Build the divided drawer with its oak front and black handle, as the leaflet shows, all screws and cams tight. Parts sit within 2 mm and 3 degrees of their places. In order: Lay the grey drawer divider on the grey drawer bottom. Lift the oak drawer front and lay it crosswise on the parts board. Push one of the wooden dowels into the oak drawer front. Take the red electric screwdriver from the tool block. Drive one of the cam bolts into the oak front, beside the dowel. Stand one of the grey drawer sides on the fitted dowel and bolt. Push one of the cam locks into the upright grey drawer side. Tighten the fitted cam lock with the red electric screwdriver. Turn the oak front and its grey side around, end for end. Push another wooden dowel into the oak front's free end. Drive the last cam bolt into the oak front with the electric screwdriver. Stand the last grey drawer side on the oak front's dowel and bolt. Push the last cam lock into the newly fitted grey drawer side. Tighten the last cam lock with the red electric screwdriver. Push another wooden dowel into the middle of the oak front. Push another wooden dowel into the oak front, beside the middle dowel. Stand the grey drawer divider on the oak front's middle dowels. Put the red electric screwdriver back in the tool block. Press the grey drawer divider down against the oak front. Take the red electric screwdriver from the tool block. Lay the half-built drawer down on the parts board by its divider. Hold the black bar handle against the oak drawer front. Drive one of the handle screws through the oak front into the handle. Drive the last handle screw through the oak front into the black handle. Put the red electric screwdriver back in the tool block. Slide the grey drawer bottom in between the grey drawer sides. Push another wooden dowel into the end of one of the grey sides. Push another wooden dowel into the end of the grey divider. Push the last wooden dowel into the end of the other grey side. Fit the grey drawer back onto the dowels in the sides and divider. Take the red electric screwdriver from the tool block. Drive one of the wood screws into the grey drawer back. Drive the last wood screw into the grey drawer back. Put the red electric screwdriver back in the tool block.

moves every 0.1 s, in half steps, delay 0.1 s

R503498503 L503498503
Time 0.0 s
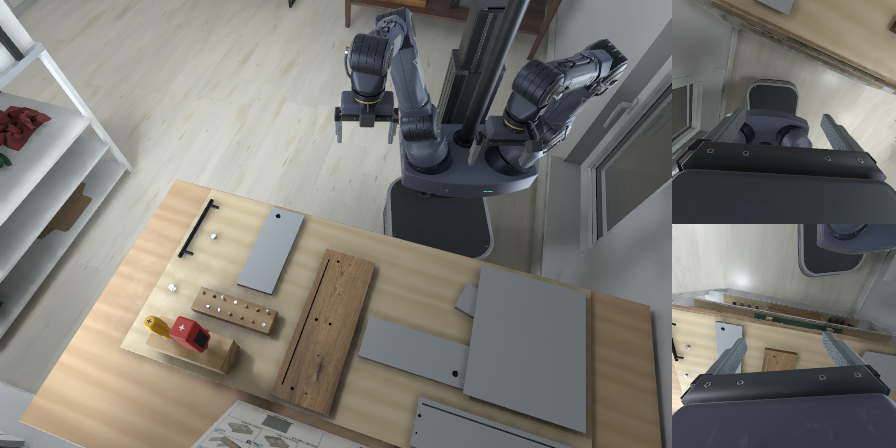C559 R517682413500600500600500498110e537656481 L595690402500600500400500503110e654657447

R503496503 L503496503
R503488503e500490500 L501488501e500490500
R501476501e500476500 L501478501e500476500
R501464501e500464500 L501466501e500464500
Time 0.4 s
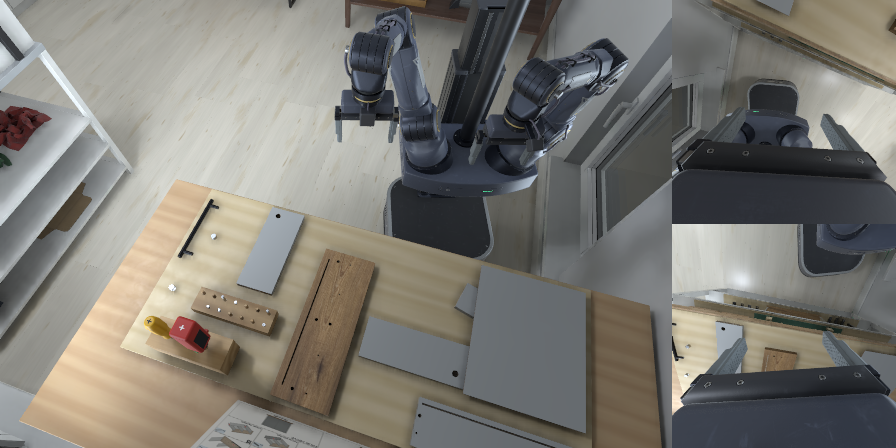C559 R517680413500600500600500498110e537655481 L595688401500600500400500503110e653657447

R503456503e500458500 L503456503e500458500
R503448503e500456497 L503448503e499458499
R503442503e500456494 L503444503e496456499
R501448501e498458496 L501448501e496458499
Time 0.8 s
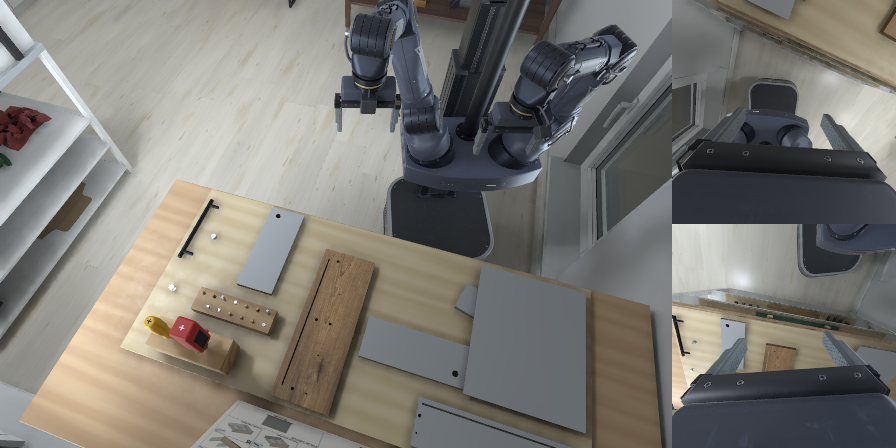C559 R517671413500600500600500498110e537647480 L596679402500600500400500503110e653648447

R501454501e499458499 L500454503e499458499
R500456503e500456500 L502456504e500456500
R503454503e500456500 L503456503e500456500
R503452503e500456500 L503454503e500456500
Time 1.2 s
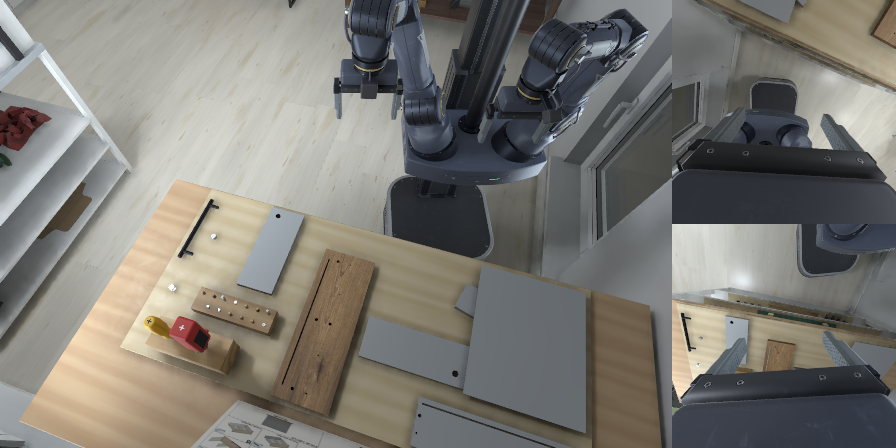C559 R517661413500600500600500498110e537638480 L595669402500600500400500503110e653639447

R503452503e500454500 L501452501e500454500
R503454503e500456500 L501454501e500456500
R503454503e500456500 L503454503e500456500
R501452501e500454500 L503454503e500454500
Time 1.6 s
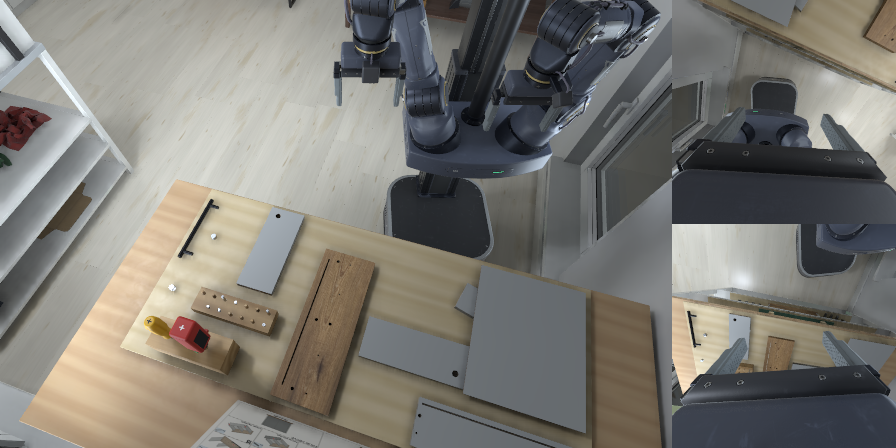C559 R517652413500600500600500498110e537628480 L595660401500600500400500503110e653630447

R501454501e500454500 L503454503e501454501
R503454503e500454500 L503454503e500454500
R503454503e500456500 L503454503e500456500
R502452504e500456500 L503454503e499456499
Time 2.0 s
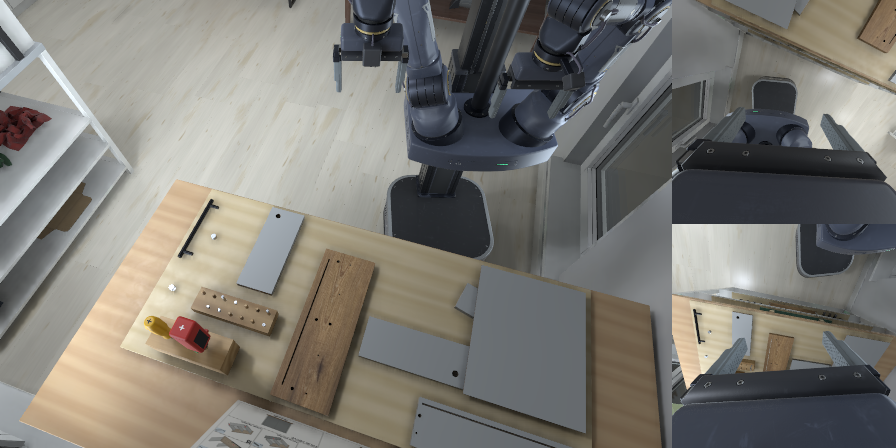C559 R517642412500600500600500498110e537619480 L596650402500600500400500503110e653620447

R502456504e500456500 L501456501e500456500
R503456503e500456500 L501456501e501456499
R503460503e500456503 L503462503e503456500
R501468501e500458506 L503468503e506456502
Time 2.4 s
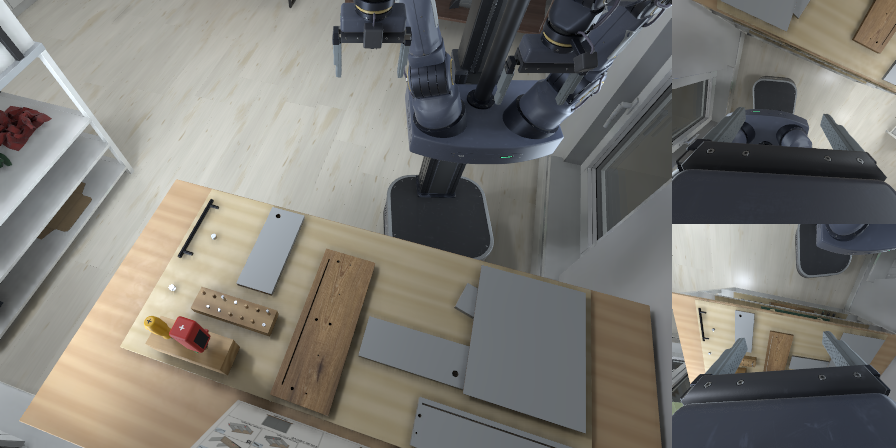C559 R517633413500600500600500498110e537610480 L595641401500600500400500503110e653611447

R503480503e502472504 L503480503e504472501
hold
hold
hold
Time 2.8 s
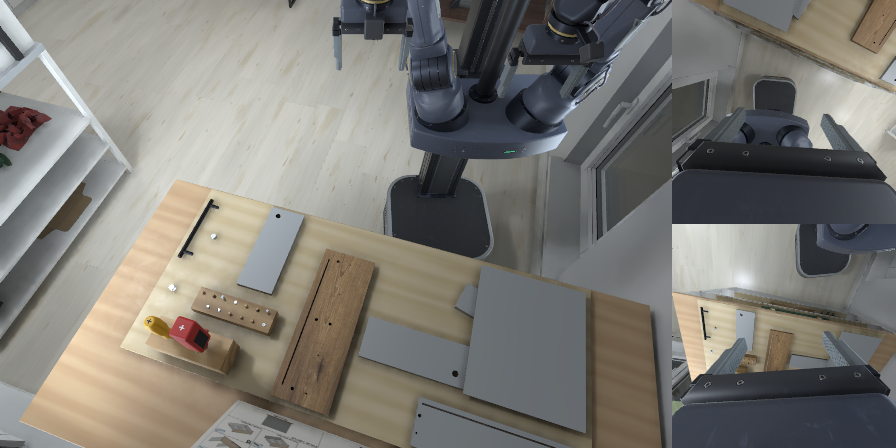C559 R517630413500600500600500498110e537604481 L595638401500600500400500503110e654605447

hold
hold
B504497497
B512491490
B523483481
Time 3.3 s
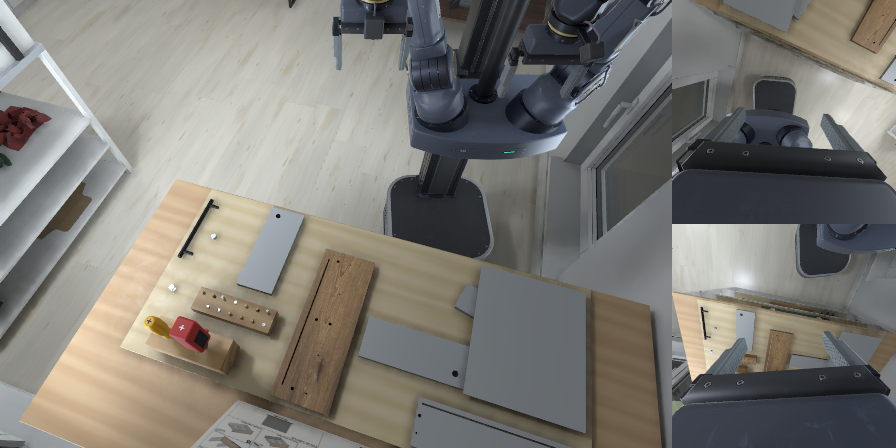C559 R517630413500600500600500497110e536604481 L595638401500600500400500503110e653605447

B533474472
B541468465
L497500500 B547462460
B550460457
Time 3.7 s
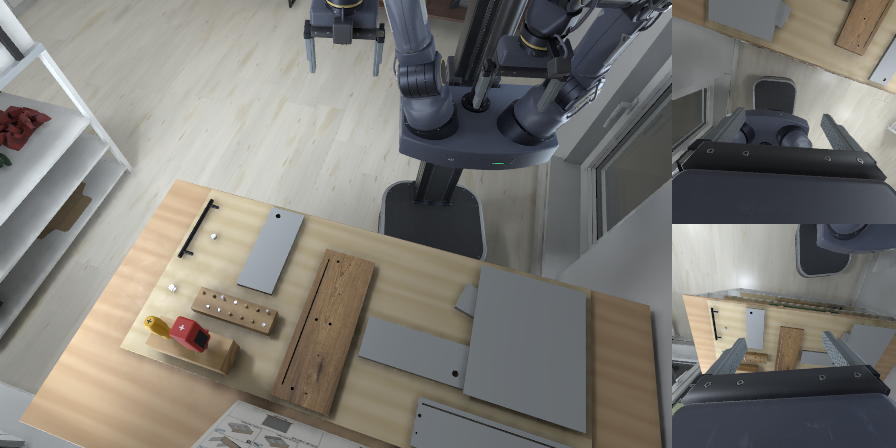C559 R501630408500600500599500490110e526604474 L579638391500600500401500510110e639605432

B551459457
B549462458
B544465462
B537471468
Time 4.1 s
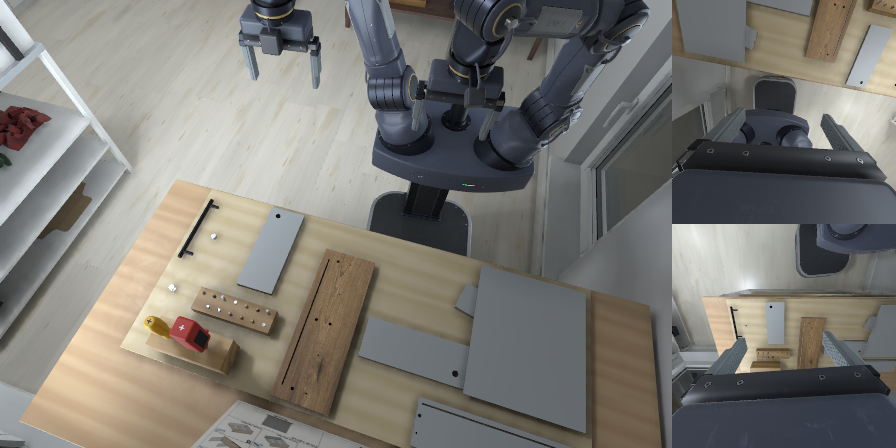C559 R473630403500600500598500478110e506604466 L548638376500600500403500522110e614605410

B529477476
B519486484
hold
hold
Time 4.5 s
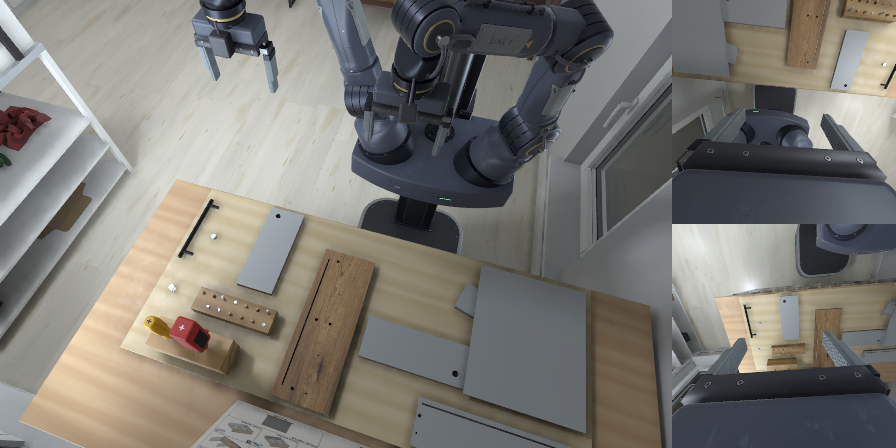C559 R456630401501600500596499471110e495604462 L529638370501600500404500530110e598605398

hold
hold
hold
hold
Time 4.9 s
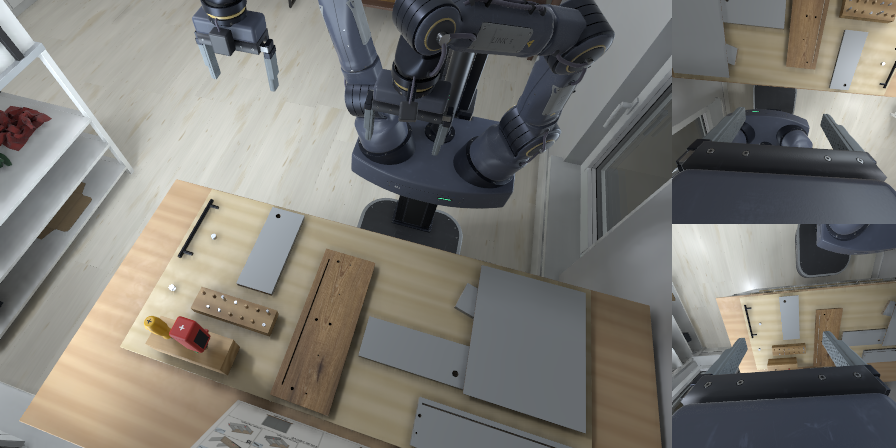C559 R457630402500600500596500471110e494604462 L529638370500600500405500530110e598605398

hold
L506500502500500500480
L510512498500494500500
L518528492497488500500
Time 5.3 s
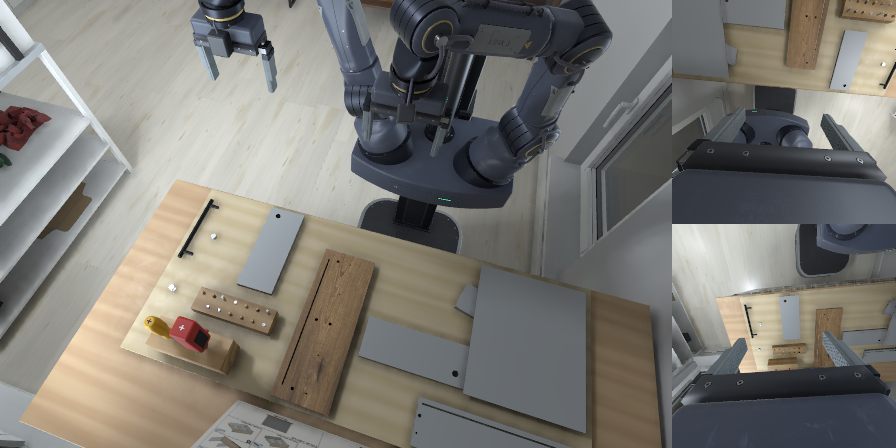C559 R456630402500600500596500470110e494604462 L529638370500600500405500530110e597605398

L534554482496478499500
L548576476494470498500
L555590471494464498500
L556592470493464499500
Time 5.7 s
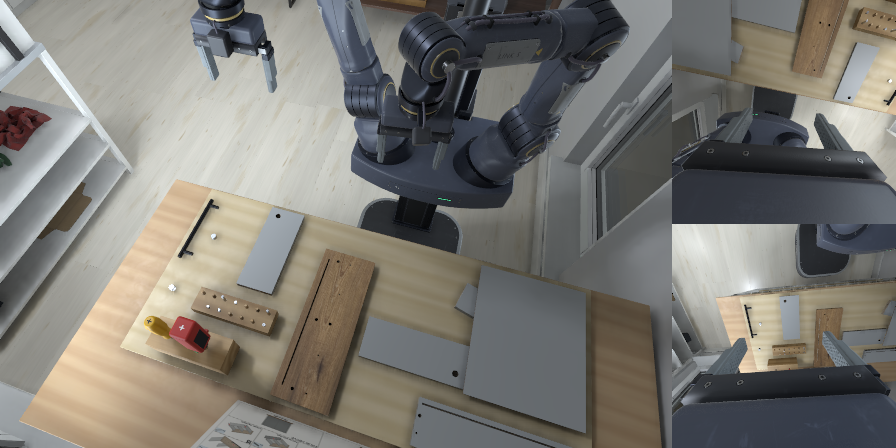C559 R456630402500600500596500470110e494604462 L535649366502600498401502515090e605603399

R501500501 L559596470493462499500
L558594471493462499500
L558596471494462498500
L558596468494462498500
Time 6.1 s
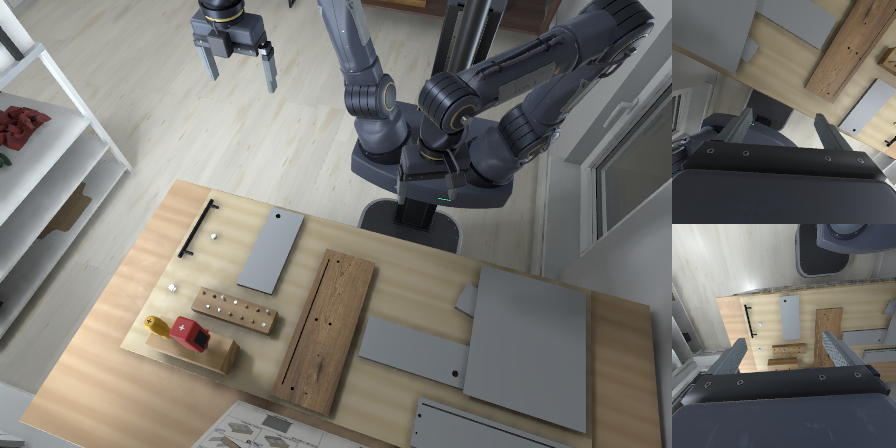C559 R456630402500600500596500470110e494604462 L546669359504600494401503489090e613602400

L556594470493462499500
L558596471493462499500
L559596472493462496500
L558596471493462496500
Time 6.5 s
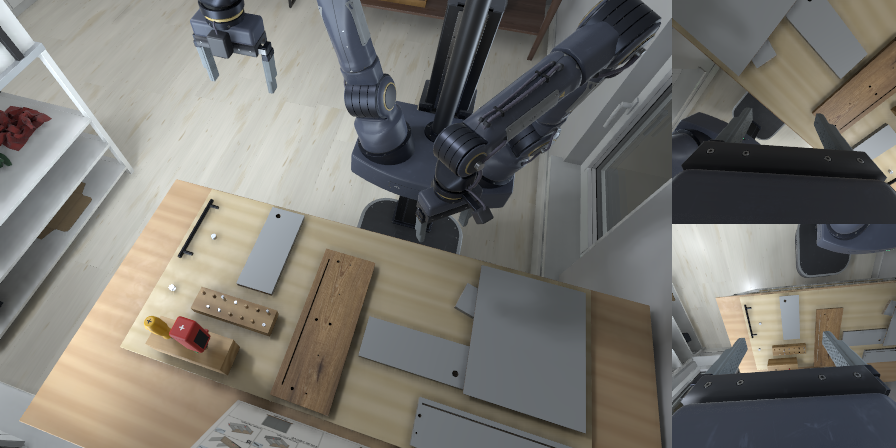C559 R456630402500600500596500470110e494604462 L557689352507599491408503462090e614602398

L556594470493462499500
L558596471493462499500
L561596471493462499500
L556594473494462498500
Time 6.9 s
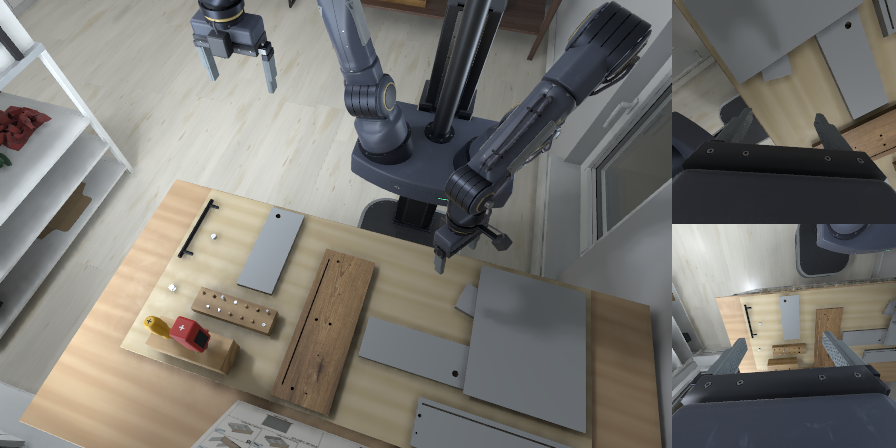C559 R456630402500600500596500470110e494604462 L569710345512599489422503438090e609605393

L555592471494464498500
L550590474494468498500
L533574484493478499500
L518556495496488499500
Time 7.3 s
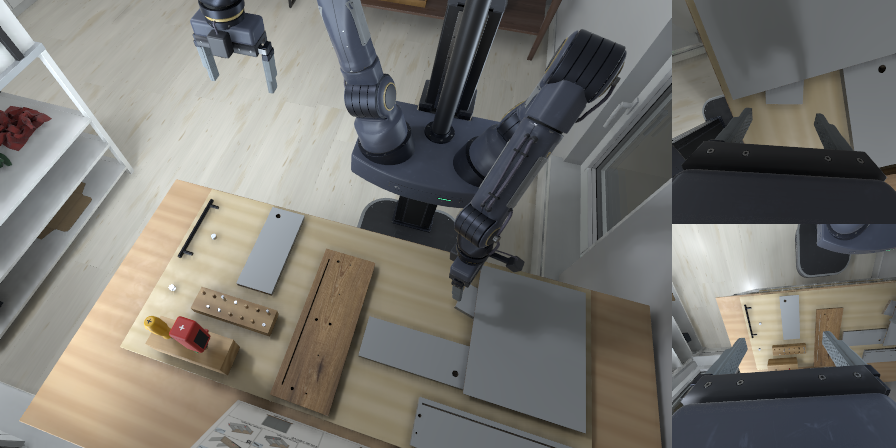C559 R456630402500600500596500470110e494604462 L579729339517598489440501420090e599610384

L506528500
L501510501
L501500501
hold
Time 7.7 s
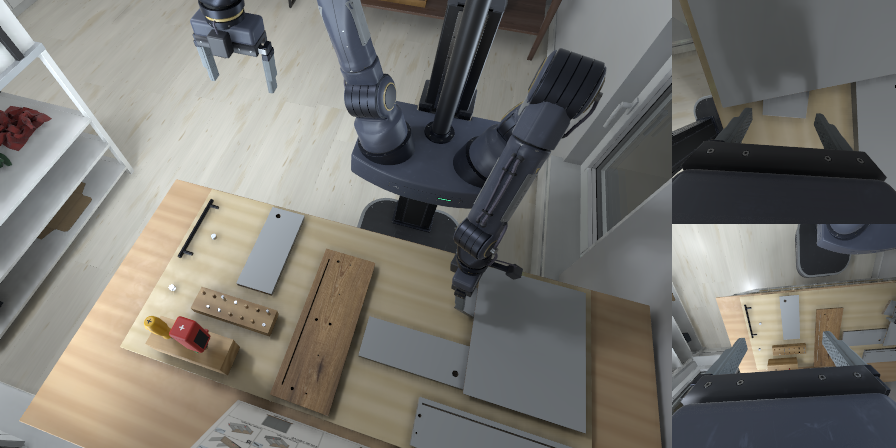C559 R456630402500600500596500470110e494604462 L581737338518598488445500417090e594614381

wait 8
L503498503
hold
L501498501
hold
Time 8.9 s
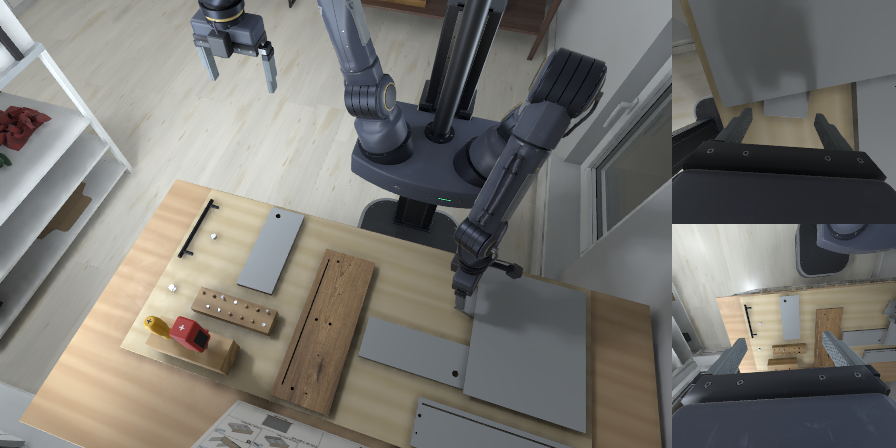C559 R456630402500600500596500470110e494604462 L582737338518598488445500417090e594614381

L501502501
L500514500
L501528499501500501500
L501534499
L500532500500502503500
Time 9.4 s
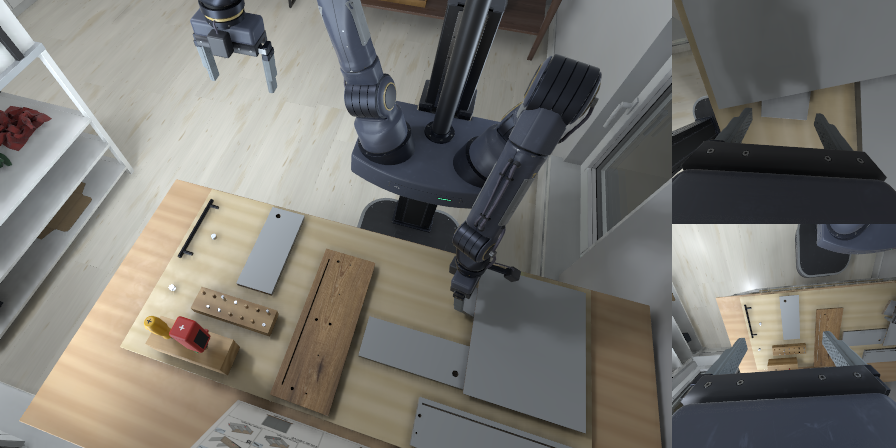C559 R456630402500600500596500470110e494604462 L581741338517598489445500417090e593616379

L500530500
L501526501
L501516501
hold
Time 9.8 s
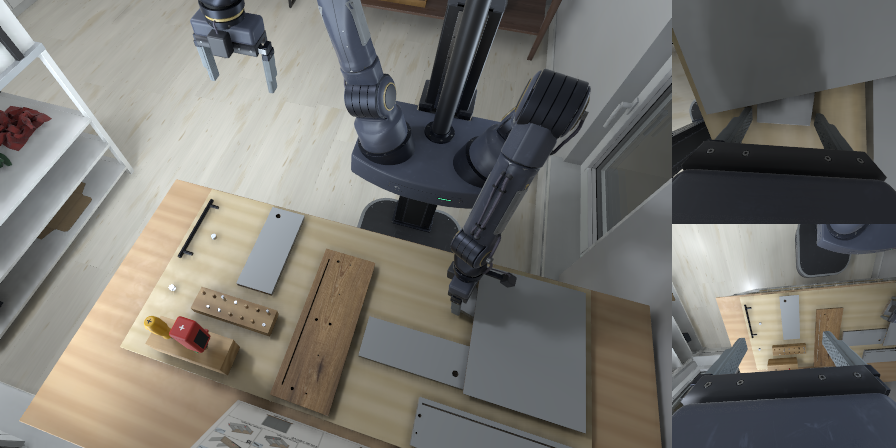C559 R456630402500600500596500470110e494604462 L581747338517598489444500417090e590619375

hold
hold
L501500501500500500460
L501500501500500500460
L501500501500500500460
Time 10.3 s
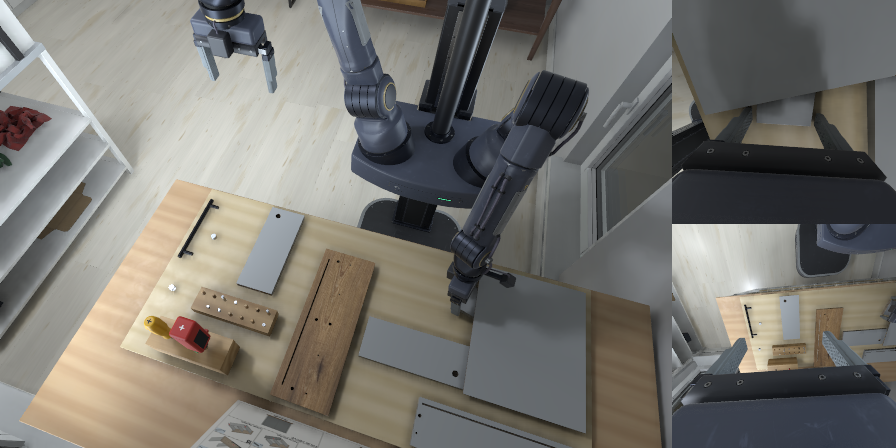C559 R456630402500600500596500470110e494604462 L581747338517598489444500417089e589620375

L501498501500500500460
L501498501500500500490
L501498501500500500490
L501498501500500500490
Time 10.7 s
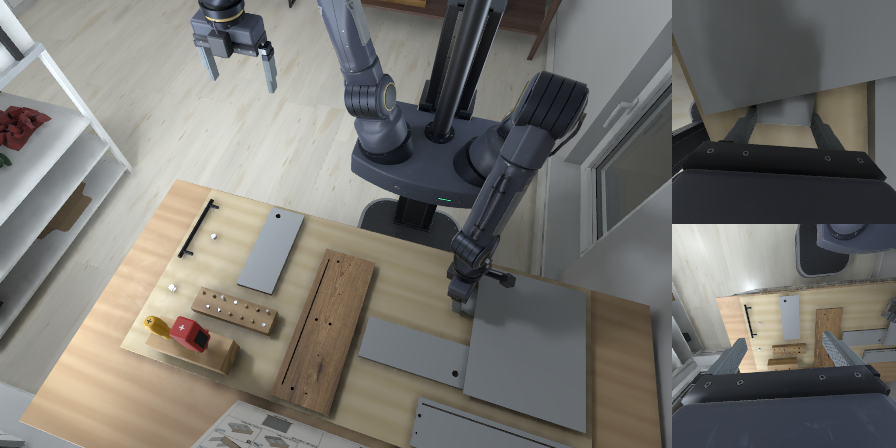C559 R456630402500600500596500470110e494604462 L581747338517598489444500417076e589620375

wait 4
L495498506
L488498511
L474498520
L465498525
L455498530
